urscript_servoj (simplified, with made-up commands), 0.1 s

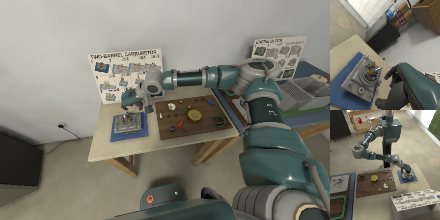R joints 92 32 -100 107 83 -38 -11, 502 84 113, 23 6 -97, 9 99 8, 35, tips 15 13 125, 15 82 125, 7 44 74, -10 41 66, -22 39 59. Torso joints 689. Base. Head -10 52. Camera 128 -15 556, 60 -11 -79, -17 -98 0
servoj([1.6057, 0.5650, -1.7430, 1.8733, 1.4472, -0.6652, -0.1865])
rq_move(163)
set_thumb([0.015, 0.013, 0.125])
set_index([0.015, 0.082, 0.125])
set_middle([0.007, 0.044, 0.074])
set_ring([-0.010, 0.041, 0.066])
set_little([-0.022, 0.039, 0.059])
set_torso([0.689])
set_base([0.000, 0.000, 0.0000])
set_head([-0.1752, 0.9079])

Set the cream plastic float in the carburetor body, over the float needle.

servoj([1.6150, 0.6384, -1.7694, 1.8922, 1.3968, -0.6804, -0.0404])
rq_move(136)
set_thumb([0.015, 0.006, 0.124])
set_index([0.015, 0.087, 0.125])
set_middle([0.007, 0.043, 0.074])
set_torso([0.688])
